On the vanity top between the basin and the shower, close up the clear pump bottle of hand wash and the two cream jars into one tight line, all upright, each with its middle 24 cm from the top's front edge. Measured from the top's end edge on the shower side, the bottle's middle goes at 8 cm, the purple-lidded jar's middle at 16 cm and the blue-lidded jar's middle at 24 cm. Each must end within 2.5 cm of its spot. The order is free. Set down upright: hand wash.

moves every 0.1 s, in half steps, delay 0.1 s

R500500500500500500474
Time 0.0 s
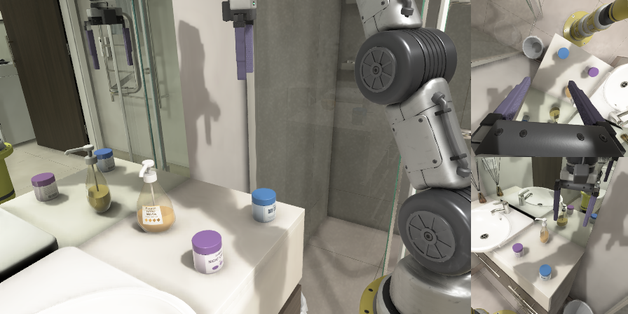C522 R511532437500600500480500402080e544476372

R493504497500510500500
R482510490500524500500
R464520482500534500500
R446530474500536500500
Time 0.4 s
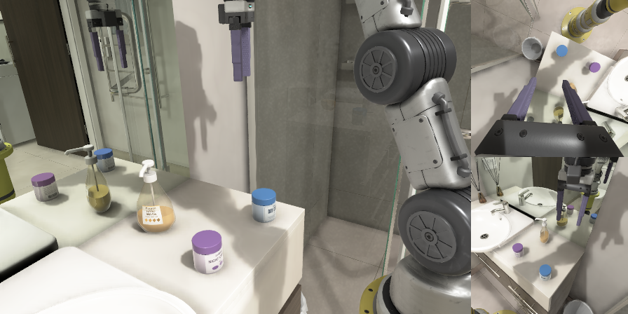C522 R508534435500600500468500405054e543476372

R434538467500536500500
R430540465500538500500
R428540464500538500500
R428542464499536502500
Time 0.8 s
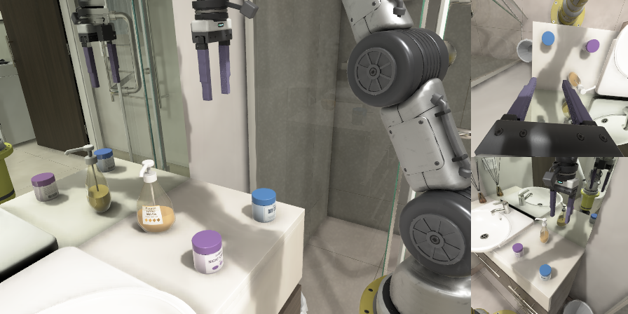C522 R493542428501600500443501418054e537477370

R428542464499536502500
R428542464500538500500
R428540464500538500500
R428540464499538502500
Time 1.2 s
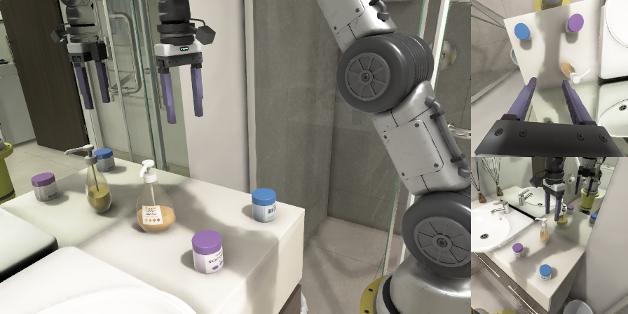C522 R477551420501600500422501437054e529480369

R429542467499538502500
R433542469500536500500
R448538475500536500500
R470530485500536500500
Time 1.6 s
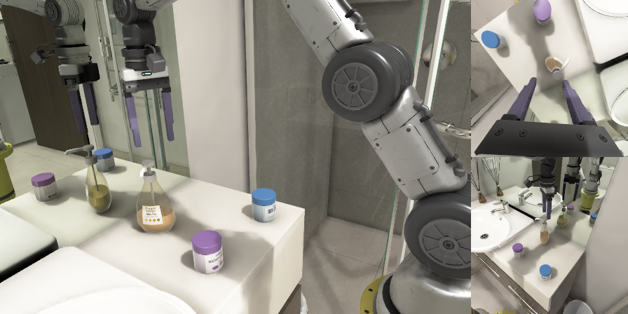C522 R462561413501600500408501461054e519485368

R486518492499526502500
R496508498501512503500
R500502500
R500500500500500500500
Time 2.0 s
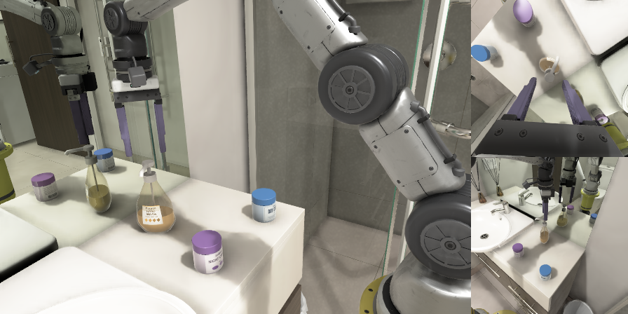C522 R459564412500600500403500477054e516487368

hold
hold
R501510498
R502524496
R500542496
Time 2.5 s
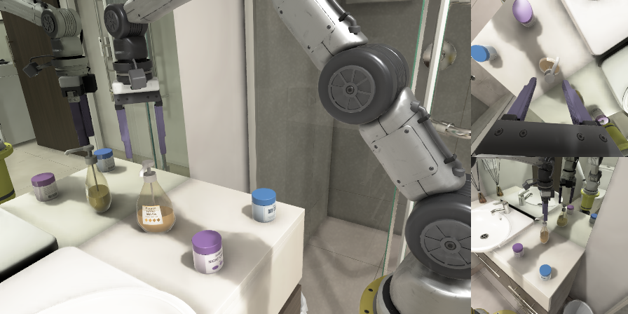C522 R459566411500600500403500477054e516487368

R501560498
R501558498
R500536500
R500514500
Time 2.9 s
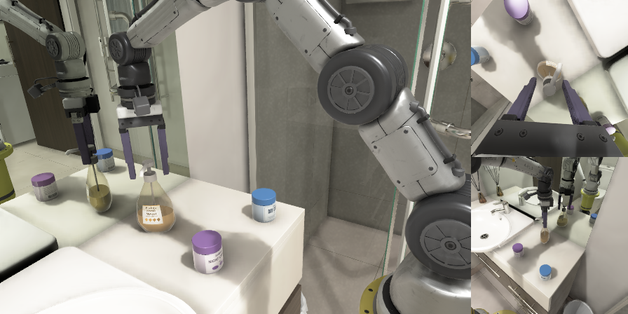C522 R459577411500600500403500477054e514489369

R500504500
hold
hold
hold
